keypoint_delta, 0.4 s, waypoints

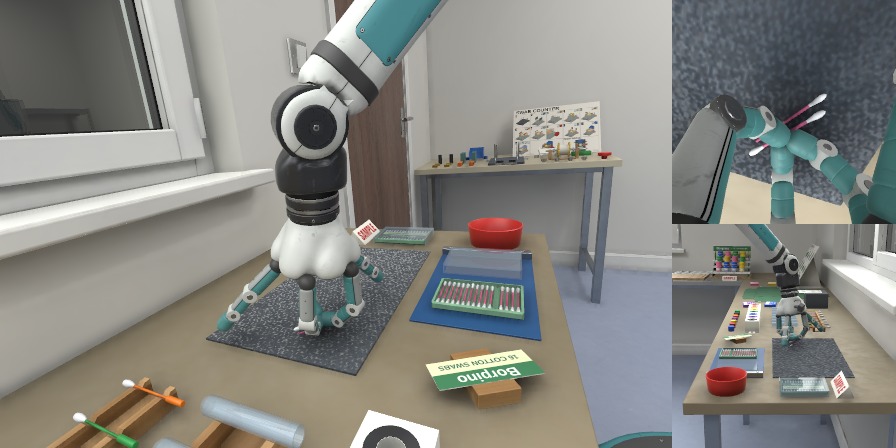R -47 234 404, -8 99 15, 43 17 -88, 0, tips 0 -7 133, 113 -36 129, 6 6 135, -6 6 135, -113 -37 129. Base. Camera 246, -3 25 97, 99 11 0

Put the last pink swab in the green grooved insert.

R500489500501501497497500505t500502499i498500502m497498497r503498497l502501502 B500500500
